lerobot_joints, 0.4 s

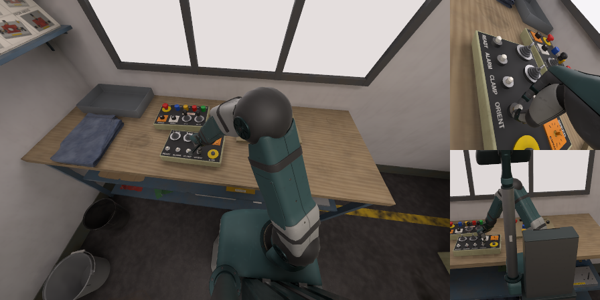R joints -41 30 116 -2 1, 459 366 81, -3 -1 -100, 77 64 -3, 5, tips 16 30 124, 16 55 126, 7 45 63. Torso joints 607. Base. Camera 11 180 747, 57 5 -82, 9 -100 0
{"j1.pos": -40.8, "j2.pos": 30.2, "j3.pos": 115.8, "j4.pos": -1.5, "j5.pos": 1.4, "grip.pos": 5, "thumb_x.pos": 15.8, "thumb_y.pos": 29.9, "thumb_z.pos": 124.2, "index_x.pos": 16.2, "index_y.pos": 54.9, "index_z.pos": 125.8, "middle_x.pos": 6.6, "middle_y.pos": 44.6, "middle_z.pos": 63.0, "t1.pos": 606.9, "forward.pos": 0.0, "left.pos": 0.0, "turn_left.pos": 0.0}

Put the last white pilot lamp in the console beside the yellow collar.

{"j1.pos": -40.9, "j2.pos": 27.6, "j3.pos": 117.5, "j4.pos": -2.2, "j5.pos": 0.4, "grip.pos": 10, "thumb_x.pos": 16.0, "thumb_y.pos": 29.2, "thumb_z.pos": 124.2, "index_x.pos": 15.3, "index_y.pos": 62.2, "index_z.pos": 125.7, "middle_x.pos": 6.6, "middle_y.pos": 44.1, "middle_z.pos": 66.5, "t1.pos": 606.9, "forward.pos": 0.0, "left.pos": 0.0, "turn_left.pos": 0.0}
